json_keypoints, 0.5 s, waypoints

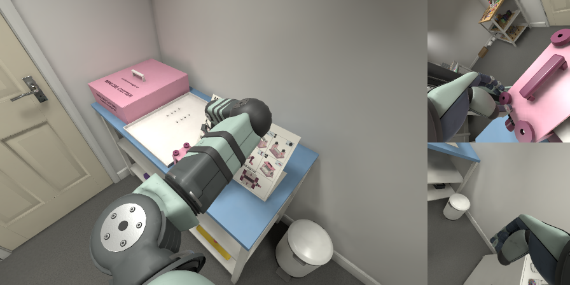R 392 -411 244, -1 0 -100, 94 35 -1, 0, tips 18 37 68, 15 38 104, 5 37 62, -9 34 56. L 323 466 127, -1 0 -100, 98 19 -1, 31, tips 12 -18 104, 20 -61 106, 5 -61 105, -8 -34 50. Base. Head 54 46. Camera 101 66 755, 40 57 -72, 81 -58 0
{"right": {"points": [393.1, -410.7, 363.7, 383.1, -414.6, 243.8, 401.8, -407.5, 243.6], "thumb": [18.0, 36.5, 67.7], "index": [14.8, 37.8, 103.8], "middle": [5.1, 36.8, 62.4], "ring": [-8.8, 33.9, 55.6]}, "left": {"points": [323.6, 465.9, 247.4, 348.0, 470.3, 127.3, 298.0, 460.9, 127.5], "thumb": [11.6, -17.6, 104.5], "index": [20.4, -61.3, 105.5], "middle": [5.2, -60.8, 105.1], "ring": [-8.4, -34.2, 50.2]}, "base": [0.0, 0.0, 0.000], "head": [0.948, 0.799]}

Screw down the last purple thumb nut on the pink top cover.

{"right": {"points": [393.4, -412.0, 363.1, 383.4, -415.8, 243.1, 402.1, -408.8, 243.0], "thumb": [18.6, 36.7, 67.2], "index": [14.2, 39.1, 104.1], "middle": [5.1, 36.8, 62.2], "ring": [-8.8, 33.9, 55.5]}, "left": {"points": [322.3, 464.1, 246.2, 346.8, 478.1, 126.3, 299.4, 450.1, 126.0], "thumb": [12.1, -15.0, 104.4], "index": [19.5, -62.9, 105.1], "middle": [5.2, -63.0, 105.1], "ring": [-8.4, -33.5, 55.1]}, "base": [0.1, 0.0, 0.000], "head": [0.947, 0.799]}
